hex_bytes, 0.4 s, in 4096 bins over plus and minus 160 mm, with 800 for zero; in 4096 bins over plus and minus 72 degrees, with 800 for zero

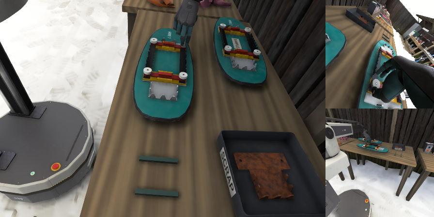R 134 403 746, 0 100 0, -28 0 -96, 34, tips 15 23 122, 24 72 123, 6 72 123, -9 31 78, -18 32 69. Base. Camera 1338, 8 73 68, 99 -10 0

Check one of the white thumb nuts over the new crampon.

866A7E7897FD7FC478A1C800800800800800800800800800800800800800800800800800800
